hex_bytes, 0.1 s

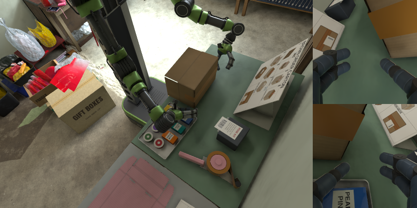R 43 938 536, 80 44 40, 59 -52 -62, 45, tips 0 -32 146, 12 30 146, -12 30 146. L 263 937 822, -18 44 -88, -75 52 41, 45, tips 0 32 146, 12 -30 147, -12 -30 146. Base. Camera 1007, -14 84 53, 99 16 0

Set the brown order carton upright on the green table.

80A8047F57FD8197D7A5280080080080080080080080080080A7FE7F280F81B83DA66800800800800800800800800800800800800
